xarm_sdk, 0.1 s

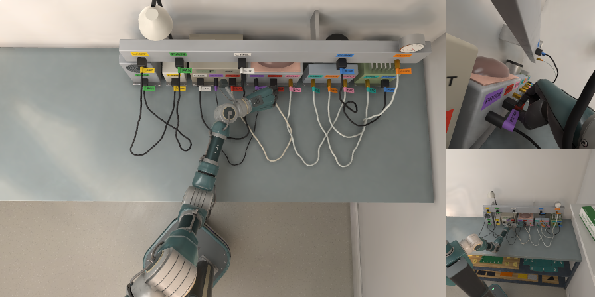R 198 -808 889, -9 -67 -74, -53 -60 61, 0, tips 10 38 122, 16 57 125, 7 45 63, -10 43 56, -22 42 51. Base. Camera 86 -388 2125, 8 -10 -99, -76 -65 0
arm.set_servo_cartesian([197.8, -808.3, 889.3, 140.6, -17.5, -27.4])
arm.set_gripper_position(0)
arm.move_thumb(10.3, 38.3, 122.2)
arm.move_index(16.0, 57.0, 124.6)
arm.move_middle(6.9, 45.2, 62.7)
arm.move_ring(-9.9, 42.6, 56.1)
arm.move_little(-21.8, 42.0, 51.0)
base.move(0.0, 0.0, 0.0)

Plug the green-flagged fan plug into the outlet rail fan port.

arm.set_servo_cartesian([196.1, -811.8, 889.9, 140.9, -17.5, -26.5])
arm.move_thumb(18.3, 62.2, 111.8)
arm.move_index(21.2, 29.4, 111.1)
arm.move_middle(6.8, 45.2, 62.5)
arm.move_ring(-10.0, 42.8, 55.8)
arm.move_little(-21.2, 41.3, 51.2)
base.move(0.7, -0.6, 0.2)
